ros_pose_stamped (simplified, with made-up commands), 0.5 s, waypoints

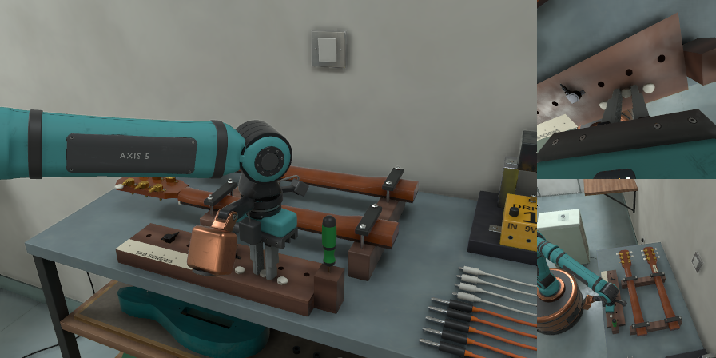R 578 -537 45, 0 1 -100, -24 -97 -1, 18. Base. Camera -72 -845 555, 83 37 -42, 39 -92 -4
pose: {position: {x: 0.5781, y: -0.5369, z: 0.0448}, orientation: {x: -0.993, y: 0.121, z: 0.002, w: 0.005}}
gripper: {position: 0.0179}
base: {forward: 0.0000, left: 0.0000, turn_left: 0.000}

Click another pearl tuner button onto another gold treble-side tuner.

pose: {position: {x: 0.5842, y: -0.5147, z: 0.0740}, orientation: {x: -1.000, y: 0.005, z: 0.001, w: 0.005}}
gripper: {position: 0.0125}
base: {forward: 0.0004, left: -0.0002, turn_left: 0.000}
